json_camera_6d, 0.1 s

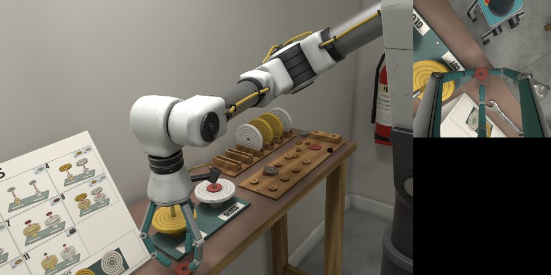R -47 237 706, 10 92 39, -33 40 -86, 44, tips 0 -29 199, 25 14 200, -25 14 199. Base. Camera 515, -10 -91 -39
{"arm": {"position": [-0.047, 0.237, 0.706], "rotation": [0.939, 0.038, -0.341, -0.327, 0.401, -0.856], "gripper": 0.044, "thumb": [0.000, -0.029, 0.199], "index": [0.025, 0.014, 0.200], "middle": [-0.025, 0.014, 0.199]}, "base": [0.000, 0.000, 0.000]}

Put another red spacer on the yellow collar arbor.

{"arm": {"position": [-0.046, 0.241, 0.710], "rotation": [0.939, 0.038, -0.341, -0.327, 0.400, -0.856], "gripper": 0.045, "thumb": [0.000, -0.029, 0.199], "index": [0.025, 0.014, 0.200], "middle": [-0.025, 0.014, 0.199]}, "base": [0.000, 0.000, 0.000]}
